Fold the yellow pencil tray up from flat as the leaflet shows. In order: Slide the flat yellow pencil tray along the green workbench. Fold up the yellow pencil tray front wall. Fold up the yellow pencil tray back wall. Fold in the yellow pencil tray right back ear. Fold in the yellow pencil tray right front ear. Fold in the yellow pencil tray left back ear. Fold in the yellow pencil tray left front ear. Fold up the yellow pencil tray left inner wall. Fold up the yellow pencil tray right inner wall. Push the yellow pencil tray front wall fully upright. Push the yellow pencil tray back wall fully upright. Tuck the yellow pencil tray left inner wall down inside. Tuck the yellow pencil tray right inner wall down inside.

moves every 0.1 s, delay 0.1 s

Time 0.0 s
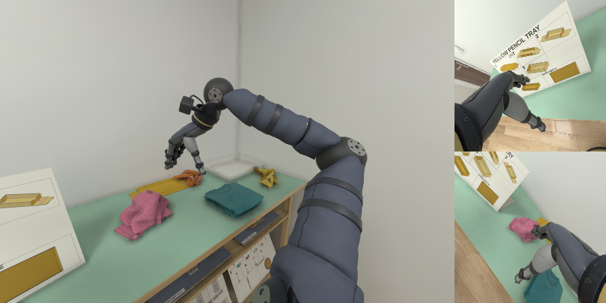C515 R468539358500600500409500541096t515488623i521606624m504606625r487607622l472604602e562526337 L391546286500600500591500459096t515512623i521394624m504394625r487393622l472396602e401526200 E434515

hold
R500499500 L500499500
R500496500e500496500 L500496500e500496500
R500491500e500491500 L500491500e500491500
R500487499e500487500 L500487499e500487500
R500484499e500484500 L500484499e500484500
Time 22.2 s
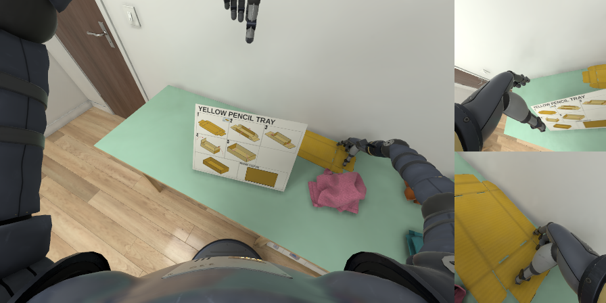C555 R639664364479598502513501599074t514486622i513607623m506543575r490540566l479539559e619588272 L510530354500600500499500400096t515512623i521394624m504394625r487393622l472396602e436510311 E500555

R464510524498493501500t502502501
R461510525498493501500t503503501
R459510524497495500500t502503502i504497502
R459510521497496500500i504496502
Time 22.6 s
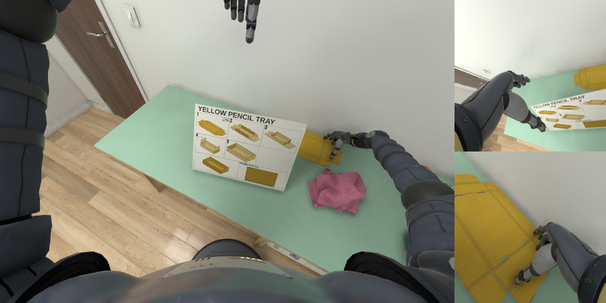C555 R625664374480598501506500600075t515486622i513607623m506543575r490540566l479539559e613589279 L510530354500600500499500400096t515512623i521394624m504394625r487393622l472396602e436510311 E500555

R462510518t501504501
R468510514e486501515
R480510507i503496502e491500510
R489510502t501504502i503495502
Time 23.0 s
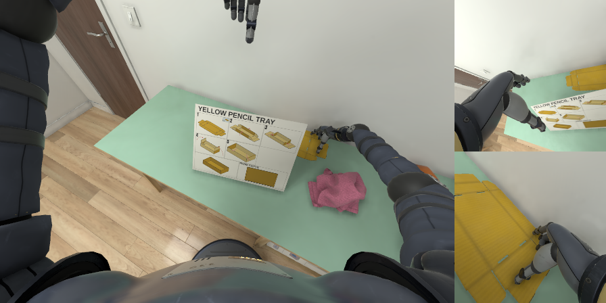C555 R612664382480598501504500600073t516487622i515607623m506543575r490540566l479539559e608590285 L510530354500600500499500400096t515512623i521394624m504394625r487393622l472396602e436510311 E500555

Rt501504502
Rt502504502i503495502
hold
R495510499t501505502
Ri503494502
R494510500
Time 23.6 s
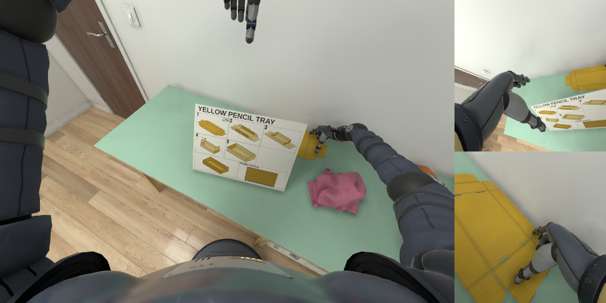C555 R612664382480598501504500600073t516487623i515607623m506543575r490540566l479539559e608589286 L510530354500600500499500400096t515512623i521394624m504394625r487393622l472396602e436510311 E500555

R486510504497497501500t501506502
R477510508
R469510513497498500500i502493502
R460510518498497500500t500506501i501492502
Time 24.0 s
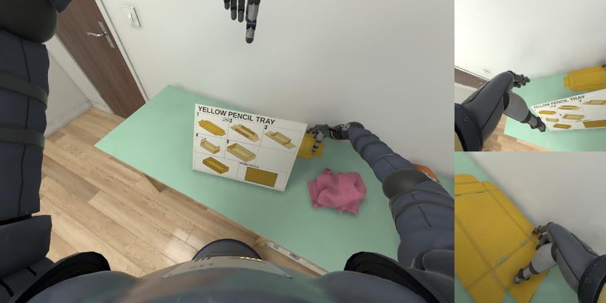C555 R608664384479598500503500600073t516487623i516607623m506543575r490540566l479539559e606590288 L510530354500600500499500400096t515512623i521394624m504394625r487393622l472396602e436510311 E500555

R456510519i501491503
R456510519497497499500t500506502i501490503
R457511518i501490503
R460511517497498500500t500506502i501489503
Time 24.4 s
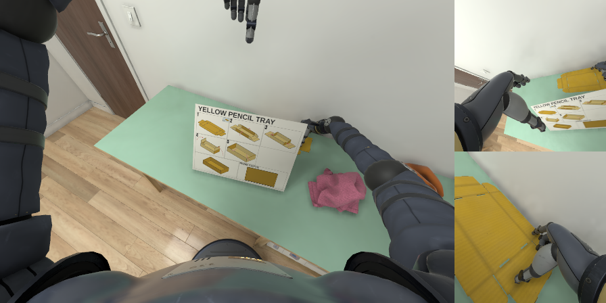C555 R591664393479598500500500600071t515488623i516604624m506543575r490540566l479539559e597590295 L510530354500600500499500400096t515512623i521394624m504394625r487393622l472396602e436510311 E500555

R467511513497498500500i501489503
R473510509i502489502
R485502504i502490502
R495494500t500504501
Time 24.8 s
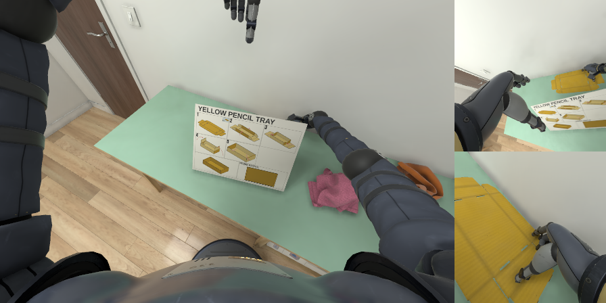C555 R578664400479598500500499600068t515489623i514601625m506543575r490540566l479539559e586589303 L510530354500600500499500400096t515512623i521394624m504394625r487393622l472396602e436510311 E500555

R500494499t500501500i502493502
R500496499t500496499i501500501
Rt500495499i499510498
Rt500496499i498512497
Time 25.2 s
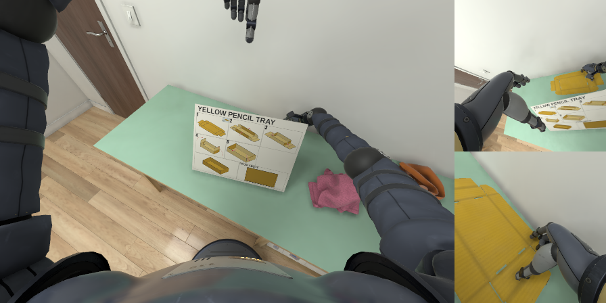C555 R577662399479598497498502600061t515492624i517593627m506543575r490540566l479539559e587588301 L509530354500600500499500400096t515512623i521394624m504394625r487393622l472396602e435510310 E500555

hold
Ri499505498
R501497499
R508481494e525492491
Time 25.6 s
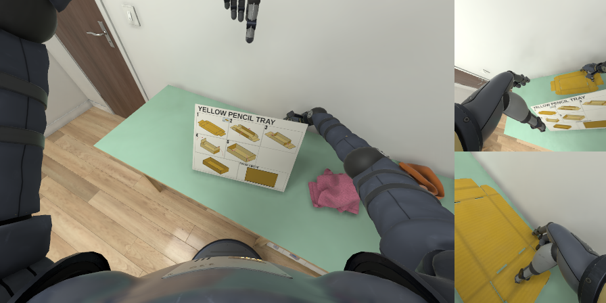C555 R577662399479598497498503600071t515488623i515605624m506543575r490540566l479539559e587588301 L510530354500600500499500400096t515512623i521394624m504394625r487393622l472396602e436510310 E500555

R517463488e543485483
R523456483e547482478
R525457480
R527460478
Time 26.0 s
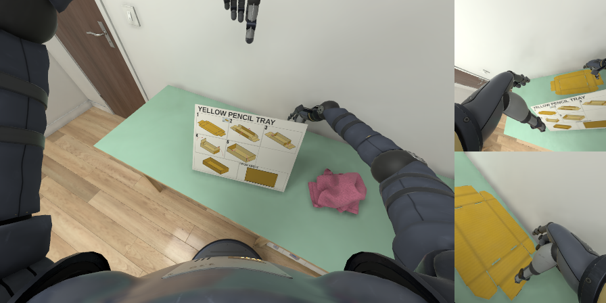C555 R583649395480598498498502600072t515488623i515606623m506543575r490540566l479539559e602583295 L509530354500600500499500400096t515512623i521394624m504394625r487393622l472396602e436510310 E500555

R527460477500500500500
R526461475500500498500
R524462473500500497500
R519463468500500496500
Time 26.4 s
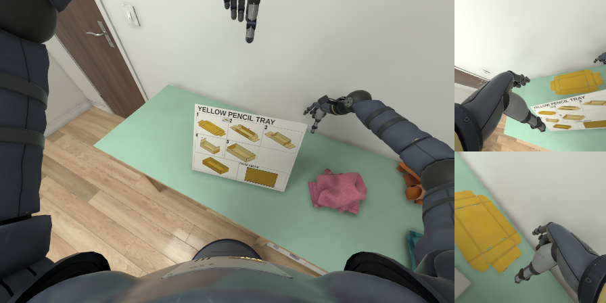C555 R595631385482598498499502600072t515488623i515606623m506543575r490540566l479539559e618575283 L509530354500600500499500400096t515512623i521394624m504394625r487393622l472396602e436510310 E500555

R512464463500500496500
R504468459500500496500
R497471456500500496500
R491475454500500496500
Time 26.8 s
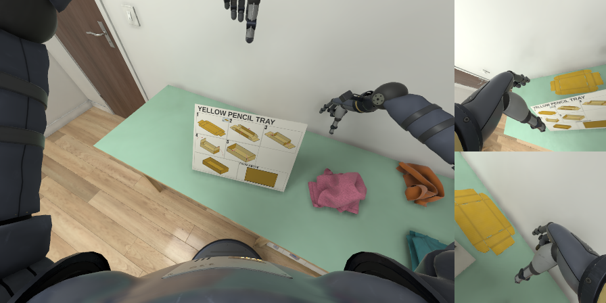C555 R601616369488599499499501600072t515488623i515606623m506543575r490540566l479539559e629566268 L509530354500600500499500400096t515512623i521394624m504394625r487393622l472396602e435510310 E500555

R486478454500500496500
R482480454500500496500
R481482453499500496500
R481482453499500496500
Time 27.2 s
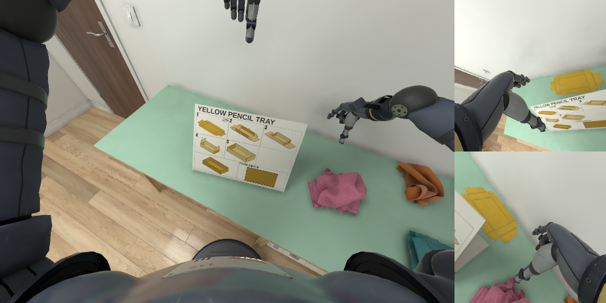C555 R595606349495600500500500600072t515488623i515606623m506543575r490540566l479539559e635557252 L509530354500600500499500400096t515512623i521394624m504394625r487393622l472396602e435510310 E500555

R482483456500500496500
R488489472
R496496490
hold
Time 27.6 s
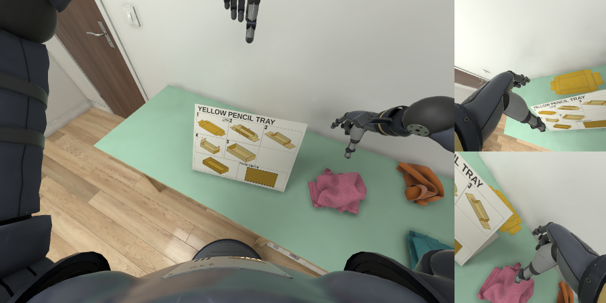C555 R589599331501600501500499600072t515488623i515606623m506543575r490540566l479539559e637549242 L510530354500600500499500400096t515512623i521394624m504394625r487393622l472396602e436510310 E500555

hold
hold
R499499499
R499499499
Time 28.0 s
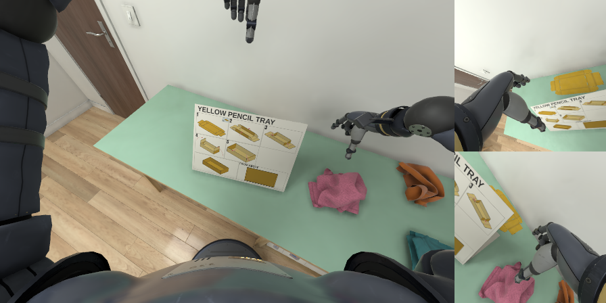C555 R589599331500600500500500600072t515488623i515606623m506543575r490540566l479539559e637549241 L510530354500600500499500400096t515512623i521394624m504394625r487393622l472396602e435510310 E500555

hold
hold
hold
hold
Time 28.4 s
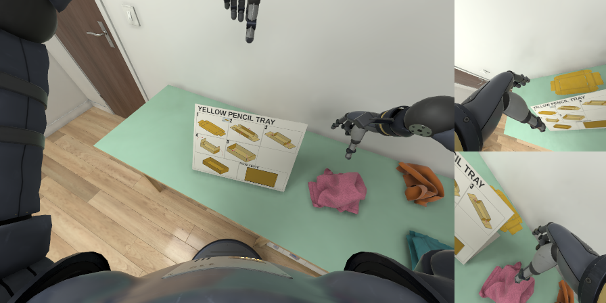C555 R589599331500600500500500600072t515488623i515606623m506543575r490540566l479539559e637549241 L510530354500600500499500400096t515512623i521394624m504394625r487393622l472396602e436510310 E500555

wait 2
B500500496
B500500491
B500500485
B500500479
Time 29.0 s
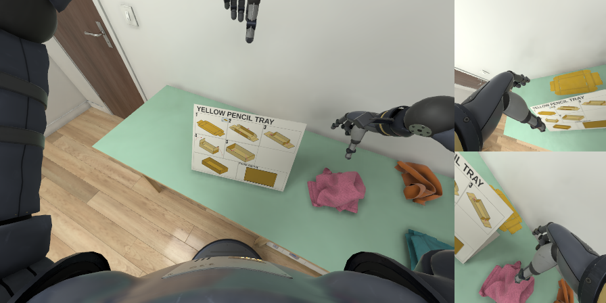C555 R589599331500600500500500600072t515488623i515606623m506543575r490540566l479539559e637549241 L510530354500600500499500400096t515512623i521394624m504394625r487393622l472396602e436510310 E500555

R501500499 B500500474
L501500499 B500500469
B500500464
R500500500500501500500 B500500459
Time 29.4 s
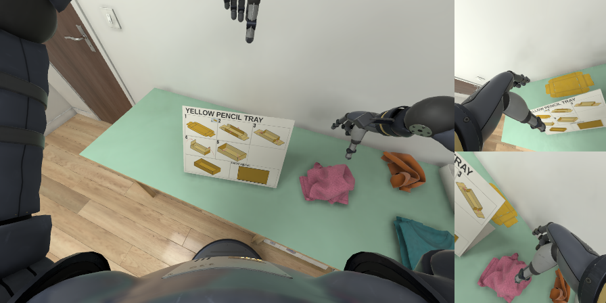C555 R589599331500600500500500600072t515488623i515606623m506543575r490540566l479539559e637549241 L510530354500600500499500400096t515512623i521394624m504394625r487393622l472396602e436510310 E500555

L501500500 B500500454
B500500450
R501500499 B500500445
B500500441
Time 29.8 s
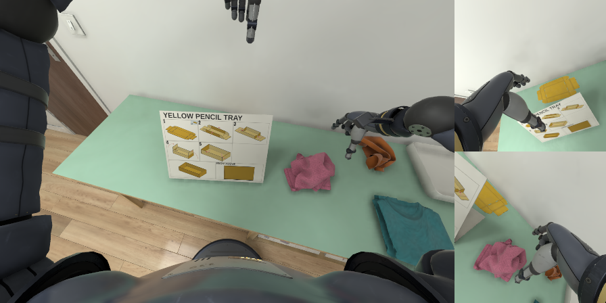C555 R589599331500600500501500600072t515488623i515606623m506543575r490540566l479539559e637549241 L510530354500600500499500400096t515512623i521394624m504394625r487393622l472396602e436510310 E500555

B500500437
B500500434
B499500431
R500499499 B499500428
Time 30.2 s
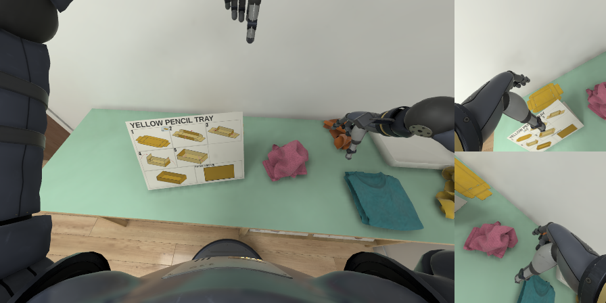C555 R589599331500600500501500600072t515488623i515606623m506543575r490540566l479539559e637549241 L510530354500600500499500400096t515512623i521394624m504394625r487393622l472396602e436510310 E500555

L501499499 B500500425
B500500422
B500500420
R500500500 B500500419
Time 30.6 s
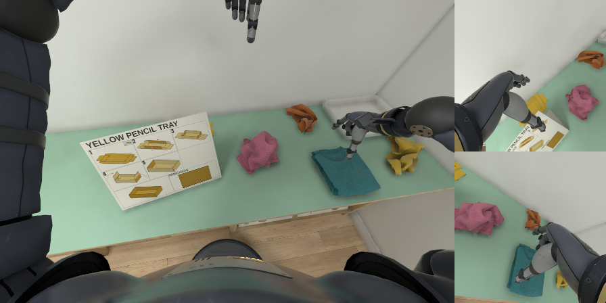C555 R589599331500600500501500600072t515488623i515606623m506543575r490540566l479539559e637548241 L510530354500600500499500400096t515512623i521394624m504394625r487393622l472396602e436510310 E500555

B500500418
B500500416
B500500415
B499500416
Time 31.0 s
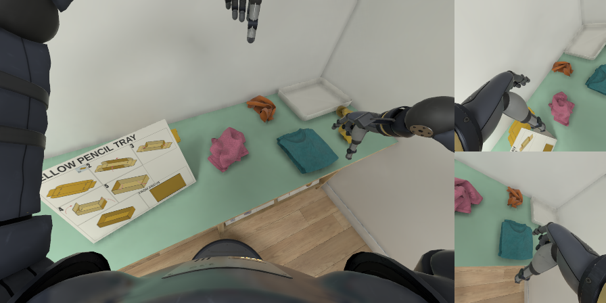C555 R589599331500600500501500600072t515488623i515606623m506543575r490540566l479539559e637548241 L510530354500600500499500400096t515512623i521394624m504394625r487393622l472396602e436510310 E500555

B499500416
B500500416
B500500417
B500500419
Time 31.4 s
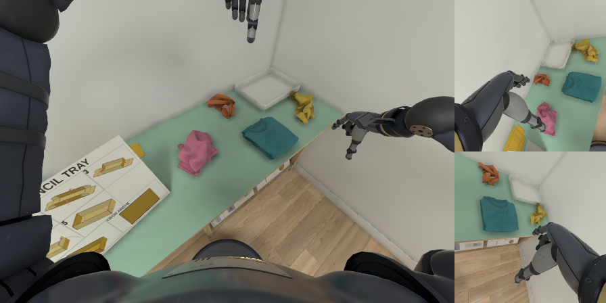C555 R589599331500600500501500600072t515488623i515606623m506543575r490540566l479539559e637548241 L510530354500600500499500400096t515512623i521394624m504394625r487393622l472396602e436510310 E500555

B500500420
B500500422
B500500425
B500500428
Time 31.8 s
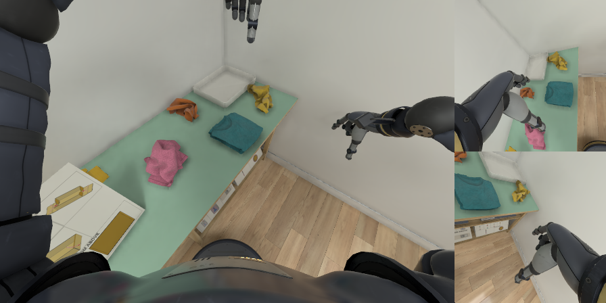C555 R589599331500600500501500600072t515488623i515606623m506543575r490540566l479539559e637548241 L510530354500600500499500400096t515512623i521394624m504394625r487393622l472396602e436510310 E500555

B500500431
B500500434
B500500437
L499500499 B499500441
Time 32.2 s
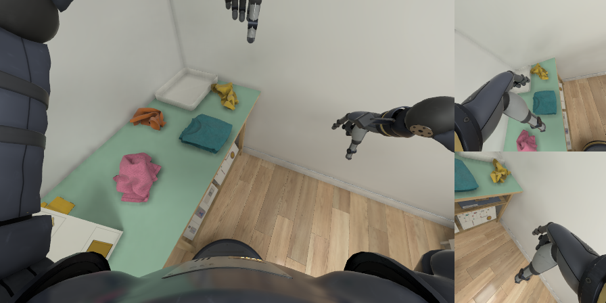C555 R589599331500600500501500600072t515488623i515606623m506543575r490540566l479539559e637548241 L510530354500600500499500400096t515512623i521394624m504394625r487393622l472396602e436510310 E500555

B499500446
B500500450
L498500500 B500500455
R499500501 L498500501 B500500460
